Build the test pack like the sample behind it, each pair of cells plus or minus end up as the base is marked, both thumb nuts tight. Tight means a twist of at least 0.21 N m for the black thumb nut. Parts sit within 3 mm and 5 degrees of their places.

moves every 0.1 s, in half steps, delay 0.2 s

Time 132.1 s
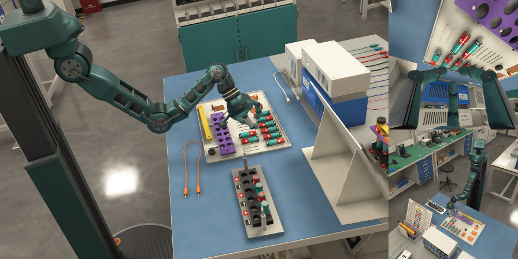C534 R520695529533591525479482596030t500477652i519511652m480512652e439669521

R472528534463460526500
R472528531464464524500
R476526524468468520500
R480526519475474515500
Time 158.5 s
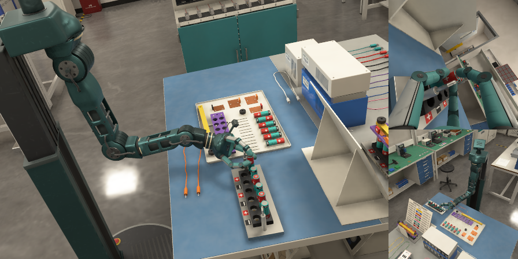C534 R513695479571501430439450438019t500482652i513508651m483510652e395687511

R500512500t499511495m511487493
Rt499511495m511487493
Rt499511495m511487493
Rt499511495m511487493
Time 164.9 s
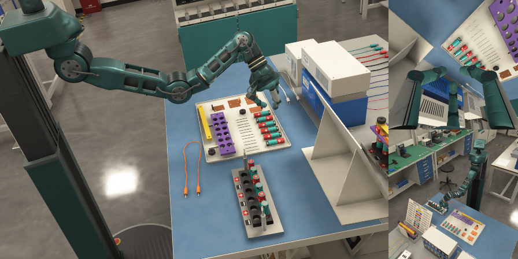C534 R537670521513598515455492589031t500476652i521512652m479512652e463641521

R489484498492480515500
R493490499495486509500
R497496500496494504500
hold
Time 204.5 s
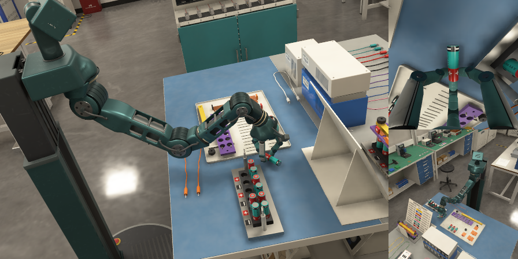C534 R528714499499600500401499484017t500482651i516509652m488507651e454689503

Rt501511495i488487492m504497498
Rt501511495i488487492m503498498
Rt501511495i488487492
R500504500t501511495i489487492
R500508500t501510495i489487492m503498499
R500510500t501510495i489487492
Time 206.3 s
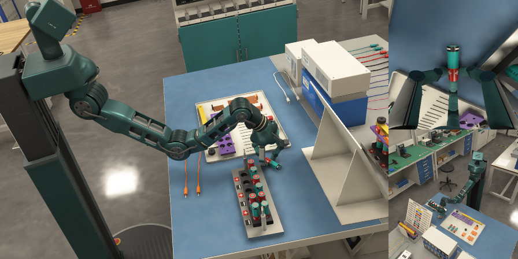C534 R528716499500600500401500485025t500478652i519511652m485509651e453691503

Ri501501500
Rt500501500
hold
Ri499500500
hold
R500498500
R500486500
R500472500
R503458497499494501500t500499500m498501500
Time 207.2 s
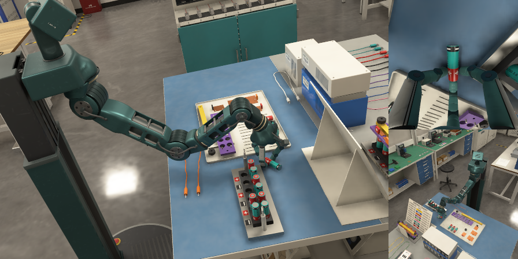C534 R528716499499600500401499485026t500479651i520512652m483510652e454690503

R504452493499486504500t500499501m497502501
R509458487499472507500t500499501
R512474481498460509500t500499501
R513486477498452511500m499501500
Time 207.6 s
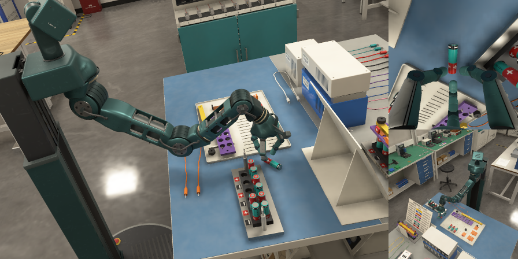C534 R529707497497600499403497474029t500478652i520512652m481511652e458684501

R513492477499450510500
R513494480502448507500i500500501
R513498480504448504500
R512500481506450500500
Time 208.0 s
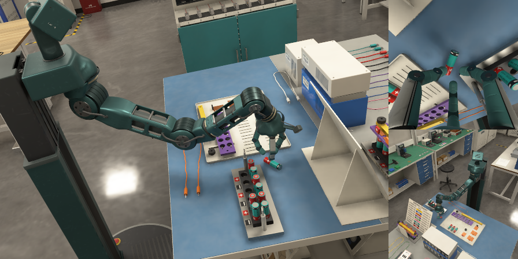C534 R531705493491599496419490442030t500477652i520512652m480511652e463673496

R512502484506452497500
R511502488507454495500
R512502492507458493500
R511506494505466491500
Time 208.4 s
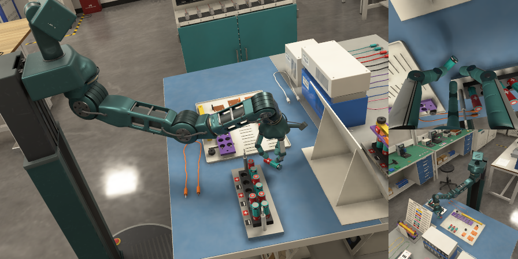C534 R534705489493600497445494417030t500477652i520512653m480512652e466663492

R510508495505472491500
R507512498503482494500
R504514498501490496500
R503510500
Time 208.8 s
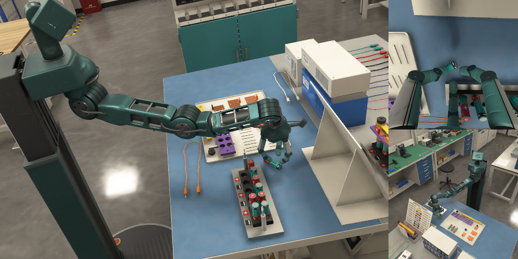C534 R536707488499600499463499407030t500477652i520512653m480512652e467658489

R501504499
hold
hold
hold
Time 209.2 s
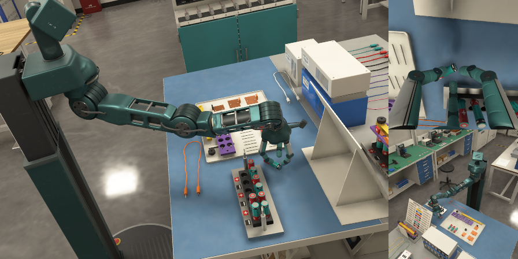C534 R536708488500600500464500407030t500477652i520512653m480512652e467657489

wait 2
R500512503
R500522503
R500528503
R501528501
R501528501
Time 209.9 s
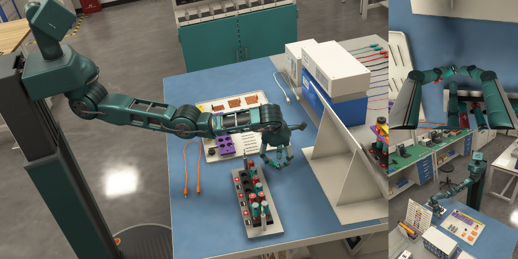C534 R536712488500600500464500407030t500477652i520512653m480512652e467659489

R501524501
R500514500
R500504500
Rt500502500i497498500m502499500
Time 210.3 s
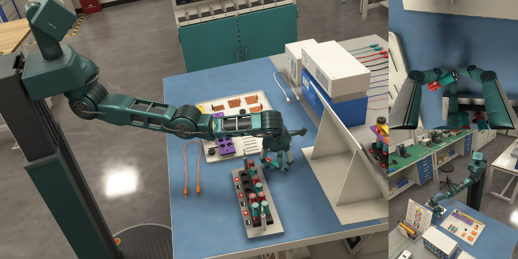C534 R537716489500600500464500407030t500477652i520511653m480512652e467659490

Rt500505500i495497500m504498500
hold
Rt500505500i495497500m504498500
Rt500499500i495497500m499500500
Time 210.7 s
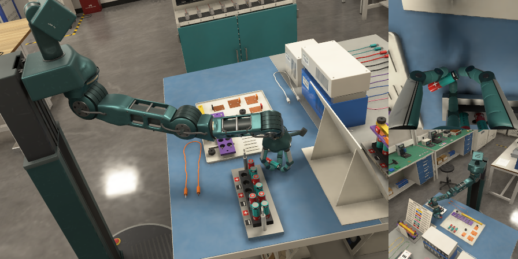C534 R537716489500600500464500407024t500480652i517510653m482511652e467659490

Rt500502499i498499499m502499499
Rt500506497i494497496m507496496
Rt500511496i491495494m513492494
Rt500512495i488493493m515491493
hold
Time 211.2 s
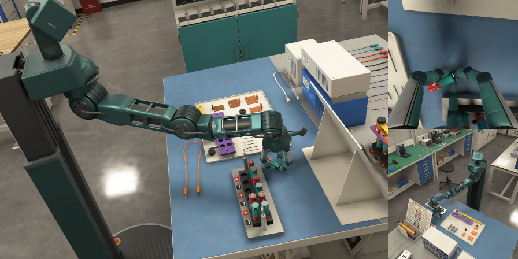C534 R537716489500600500464500407020t500481652i513508652m483510652e467659490

Rm513492493
Rm513492493
Rt500507497i494496497m509494496
R500498500m509494496
R500486500m509494496
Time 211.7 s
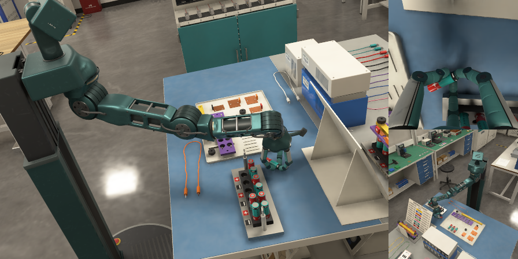C534 R537716489500600500464500407018t500482652i513507651m483510652e467659490

R501470499t500508497m509493495
R502450491501498496500
R506436478502498489500m509493495
R507432450503496476500t500509496m510493495
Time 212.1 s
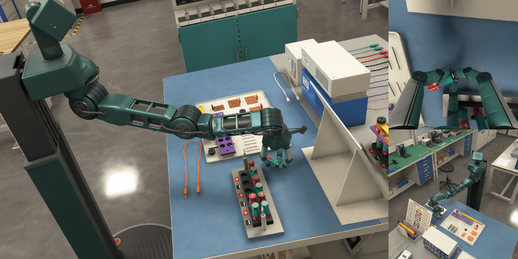C534 R537711488501600500465500406019t500482652i513507652m483510652e467658489

R509436425502494464500t500510496i492495496m511492494
R504442409501492457500t500511495i490494495m513491493
R497448408498490455500m513490493
R486454412493490451500m513490493
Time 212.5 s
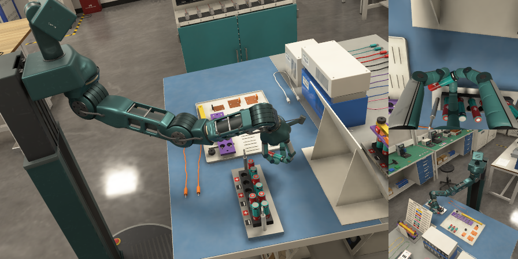C534 R539699477520598502469508405018t500482652i513507651m483510652e464662483

R476456416489490450500m513490493
R465460422485490451500m513490493
R457460429482492451500m513490493
R449466440476492452500m513490493
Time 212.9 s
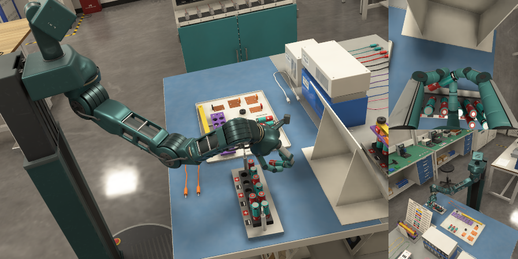C534 R537688458553585499480512403018t500482652i512507651m483510652e455672472

R444470452473494452500m513490493
R437474468471496455500m513489492
R432478479467498456500m513489492
R430486494464500457500m513489492
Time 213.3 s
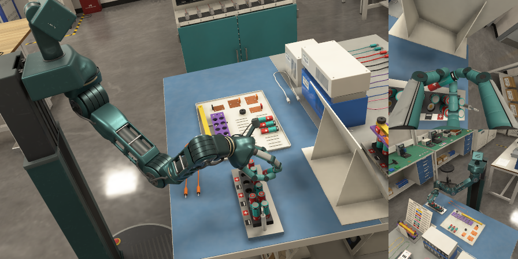C534 R525680445582556488487498401018t500482652i512507651m483510652e438690467

R432492506462504458500m512489492
R439504520460512461500m512489492
R450518528459518465500t499511494i491495495m512489492
R469538528461524475500m512489492
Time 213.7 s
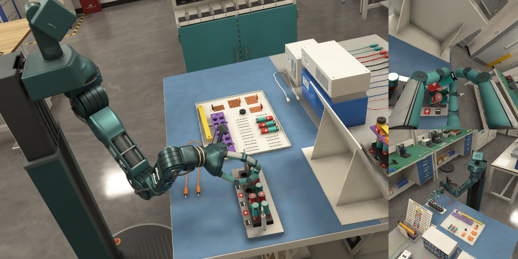C534 R511677445593524474480476405018t500482652i512507651m484509652e422707476

R487554520462526485500t499508496i496497498m509491495
R499562516468524493500m509491495
R505560510477518498500m509491495
R506548505486510501500t499509496m509491494
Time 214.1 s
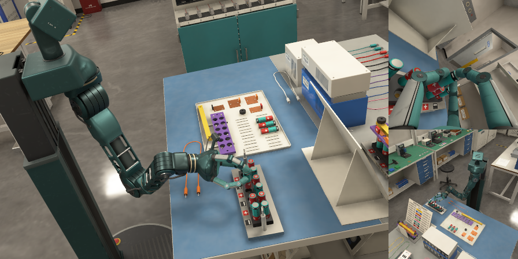C534 R507687450589502455460456420018t500482652i513507652m483510652e408718494

R504534501493504502500m509491494
R501518501m509490494
Rm509490495
Rm509490495
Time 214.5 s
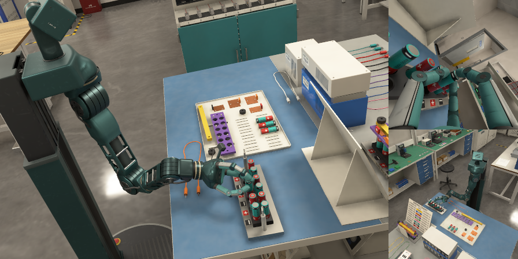C534 R508694450587499450457450425018t500482652i513507652m483510652e405720498

R500500500m509490495
Rt499509496m510490494
Rt499509496m510490494
Rm510490494
Rm510490494
Rm510490494
Rm510490494
Rt499510496m510490494
R503502500t499510496m510490494
R503506500500502500500t499510496i496497498m510490494
R503510500t499510496m510489494
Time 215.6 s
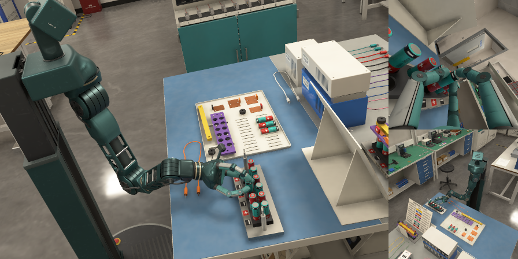C534 R508694450587500451457450425018t500482652i513507652m483510652e404720499

R500514500t499510496m510489494
R500512500m510489494
R500510500t499510495m510489494
R500506500t499510495m510489494
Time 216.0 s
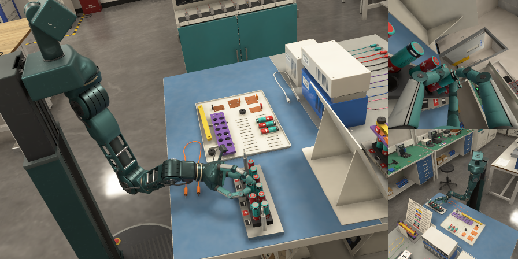C534 R508697450587500450457450425018t500482652i513507652m483510652e404720499

Rt499511495i494496497m512488493
Rt499512494i492495496m513487492
Rt499512494m513487492
R500500500m512488492
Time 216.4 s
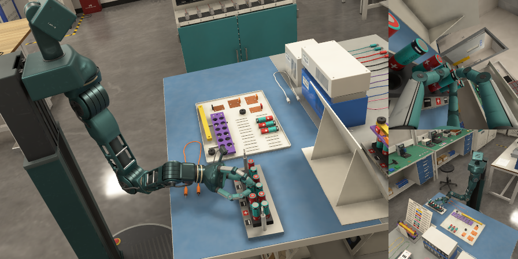C534 R508698450587500450457450425018t500482652i513507652m483510652e403720500

R500506500t499511495i493496496m511488493
R500512500t499511495m512488493
R500514500t499511495m512487493
R499510501t499508496i495497497m509491494
R499506501t500503499i498499499m503497498
R500502500t500499500i501500500m499500500
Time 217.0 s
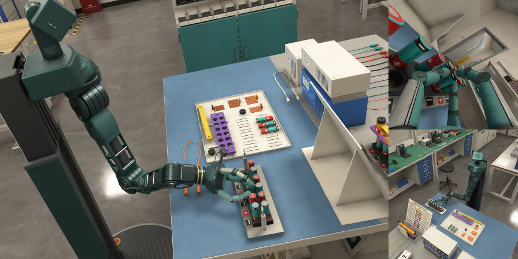C534 R508700450586500450456450425018t500482652i513507652m483510652e402721500

Rt500499500i501501500
Rt500498500i502501500m499501500
Rt500498500i502501500m498501500
Rt500496500i503502500m497502500
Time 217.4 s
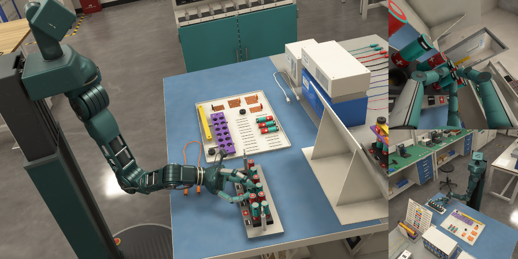C534 R508701450587500450456450425022t500480652i514508652m482511652e402721500

Rt500497500
Ri504503500
hold
Ri503502501
hold
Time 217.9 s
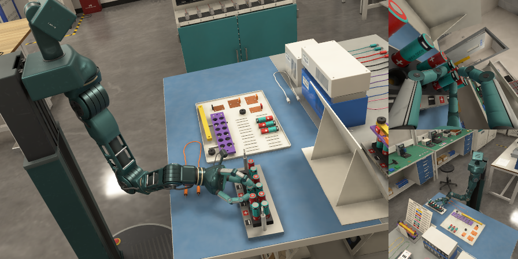C534 R508701450587500450457450425029t500476652i518510652m479512652e402721500

hold
R492490506t500499500
R482478511
R472462513499500499500
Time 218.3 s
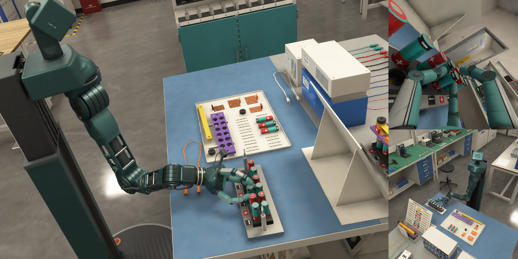C534 R508700450586500450456450425032t500476652i520512653m479512652e402721501

R468446509493498499500
R480428487477496498500t500501500m501499500
R497414465460496499500
R509408454449494500500
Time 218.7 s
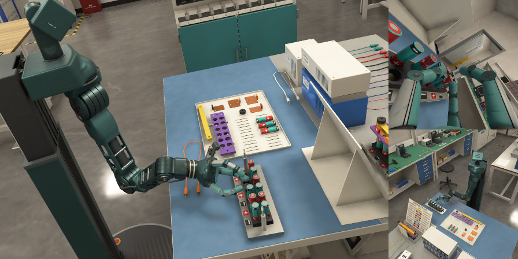C534 R502689451587496451457445428032t500476652i520512653m479512652e402721499

R515410457445492501500
R518416465444490506500
R520420475441488509500
R523428483442488510500
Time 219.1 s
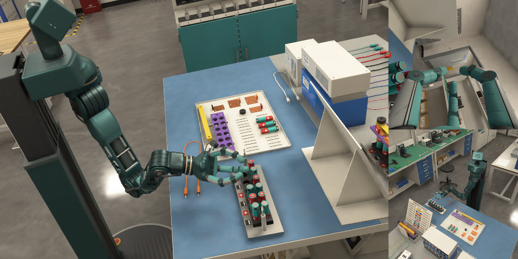C534 R504672444589481460461424448031t500476652i520512653m480512652e410717491

R528436490444486511500
R534446498444484514500
R538452505444482517500
R540460515446480518500
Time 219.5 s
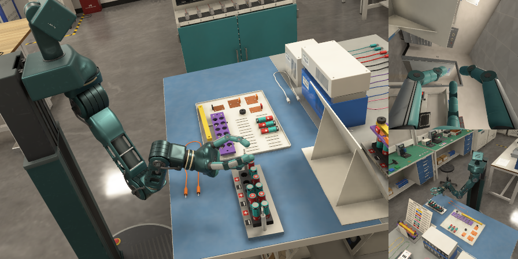C534 R510657441594475478471406481031t500476652i520512653m480512652e420709479

R544468523447480520500
R548478530449478521500
R552484538450476522500
R552494547452472524500
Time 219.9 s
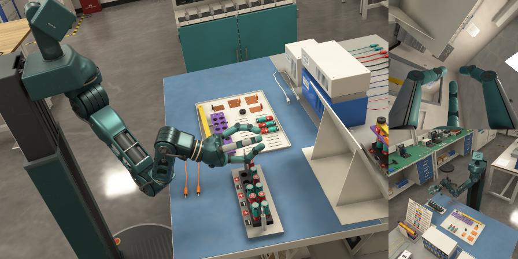C534 R520650446599486504485403520031t500476652i520512653m480512652e434696471

R554502554454472524500
R553510561456472525500
R552516568457470526500
R548524575460468526500
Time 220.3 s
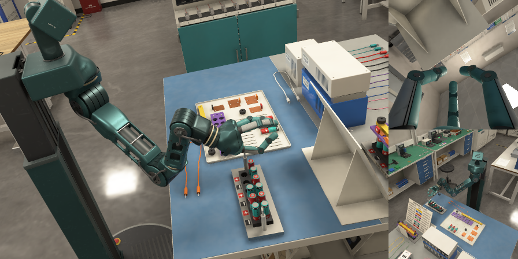C534 R531650458596508526494414550031t500476652i520512653m480512652e445686472

R544530580463468526500
R540536584463468526500
R536540589465468527500
R529546591466466526500
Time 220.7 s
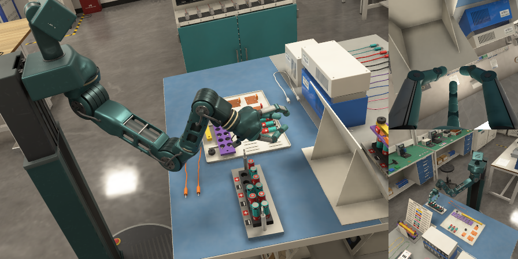C534 R540657475584535542494430571031t500476652i520512653m480512652e455678480

R523548594466466526500
R517552594467468527500
R510552596469468526500
R503558595467466524500
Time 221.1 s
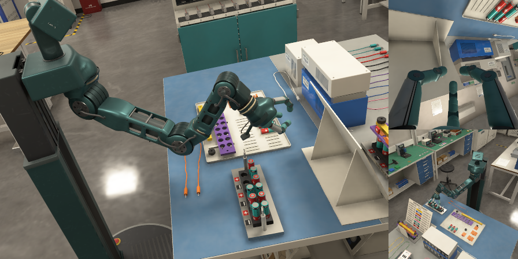C534 R545668494563560548487447584031t500476652i520512653m480512652e463672492

R498558595467466524500
R492560592466466526500
R486562590466466526500
R478564588464466524500
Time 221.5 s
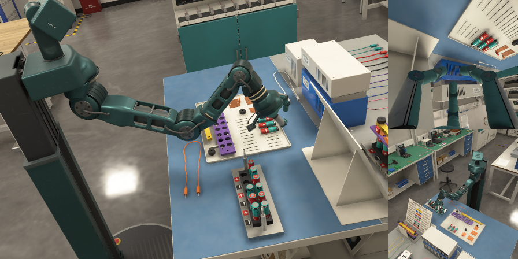C534 R544680512542579545475462589031t500476652i520512653m480512652e465671503

R475564585464466524500
R470564578466466523500
R470560570466468520500
R472554555470472516500
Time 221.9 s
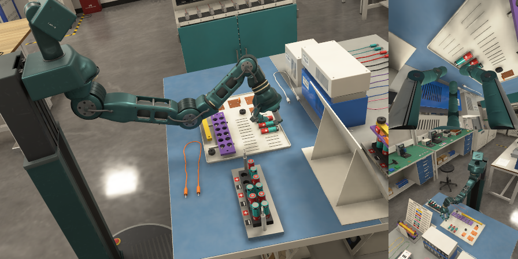C534 R538695531513595528456480587031t500476652i520512653m480512652e466669522

R477544541475478513500
R483536525483484509500
R489526515490490505500
R495516506
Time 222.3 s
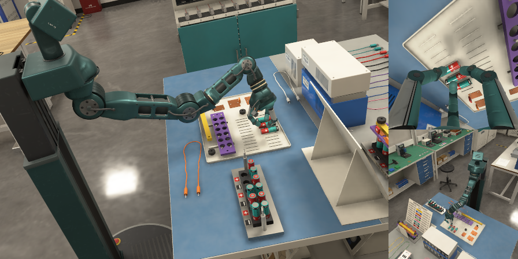C534 R532705540500599511442491581031t500476652i520512653m480512652e463671532

hold
hold
hold
hold
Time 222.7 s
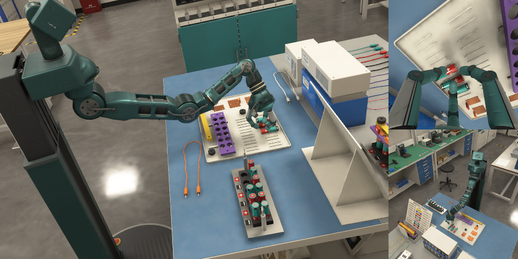C534 R532707540499600509441492580031t500476652i520512653m480512652e462672533

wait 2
R500510500
R499520501499502501500
R499528501
R499528501500502500500
R500528500
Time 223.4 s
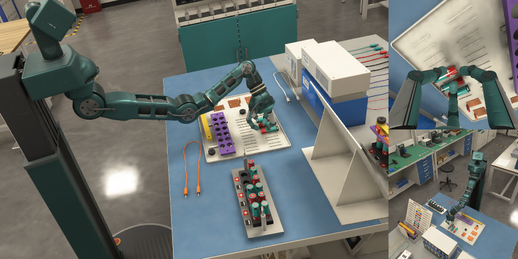C534 R532711541499600509442492581031t500476652i520512653m480512652e462673533

R500524500
R500514500
hold
hold
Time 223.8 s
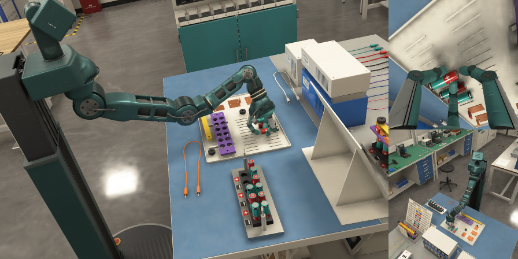C534 R532715541499600509442492581030t500477652i520512653m480511652e461675533

Rt500502501i497498500m501499501
Rt500504501i495497500m503498501
Rt500505500m504498500
Rt500506500i495497500m503499500
Rt500501500i495497500m501500500
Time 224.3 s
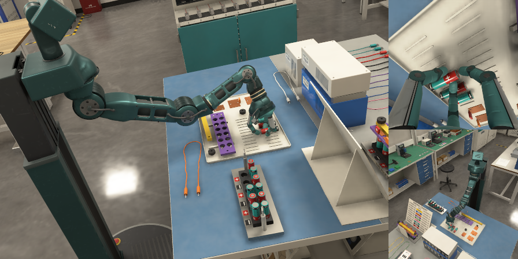C534 R532715541499600509442493581025t500480653i517510653m481511653e461675533

Rt500502499i498499499m503498499
Rt500506497i494496496m509495496
Rt500510496i489494494m514492493
Rt500512495i487493493m516491492
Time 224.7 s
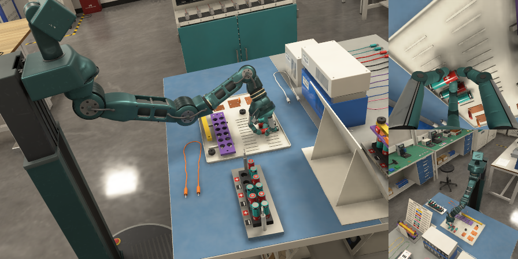C534 R532715541499600509442493581021t500481653i515508653m482510653e461675533

Rm515491492
Rt500511495
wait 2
R499488501
R500472497
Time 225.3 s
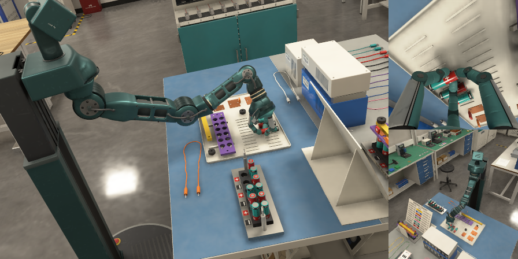C534 R532715541499600509442493581019t500482652i514508652m483510653e461675533

R508456483506506497500t500509496i490495495m512492494
R512452460511512494500t500508497i493496496m510493495
R519456431518522486500t500509496i491495495m512492494
R525460407525530482500t500510495i490494494m513491493
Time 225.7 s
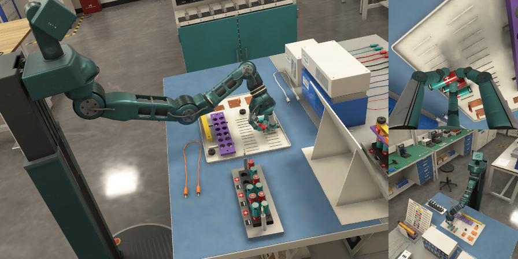C534 R533708537502599512445491583019t500482652i513508652m483510653e463673530

R523462394530534479500t500511495i489494494m514491492
R519460390530536476500m514490492
R513458390528536474500t500511495m514490492
R506456395530534473500m514490493
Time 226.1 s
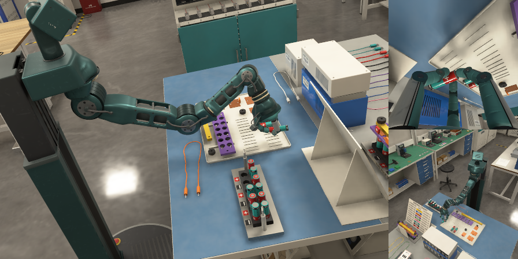C534 R538699517522593529464480591018t500482652i513508651m483510653e463676514

R499454397528534472500m514490493
R493452397528534472500m514490492
R485448400530534470500m514490492
R478446405530532470500m514490492
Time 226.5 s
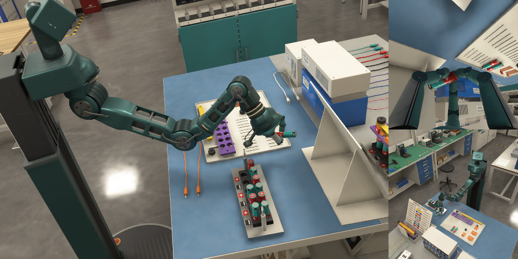C534 R539689495548579538482466592018t500482652i513508651m483510653e459681498

R471444409528532469500m513490492
R465444414530532467500i490494495m513490492
R456442420531532469500m513489492
R451442426531530469500m513489492
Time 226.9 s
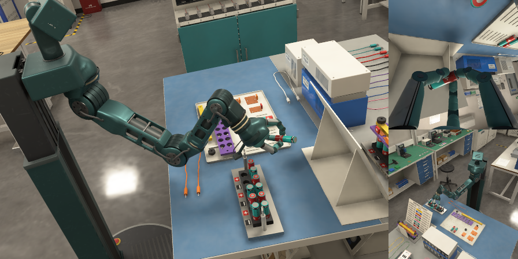C534 R534677476573556538494449586018t500482652i513508651m484509653e452686485

R447442433532530467500t500508496i494496497m509492494
R445444442534528466500i494496497m509492494
R442446451535526467500t500510496i493495497m510491494
R440448456538526467500t500511495i492495495m512490493
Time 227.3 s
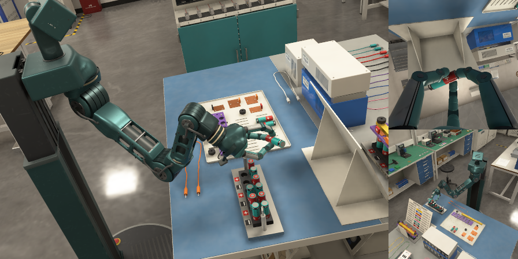C534 R524664461591528530498431573019t500482652i513508652m483510652e442692475

R439452466539526468500t500512495i490494495m513489493
R442458475541524470500i490494495m513489493
R447464481545520471500m513489493
R453472487543518474500m513489493
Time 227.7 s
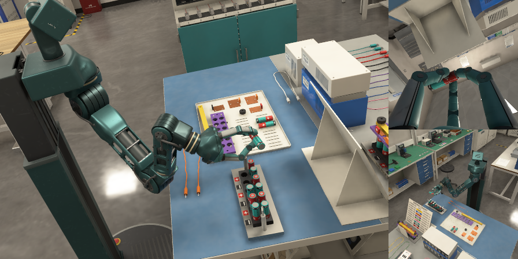C534 R512653453599500516492415552018t500482652i513508652m483510652e432698471

R471484493529512483500m513488492
Ri491494495m513488492
R500498500i491494495m513488492
Ri491494495m513488492
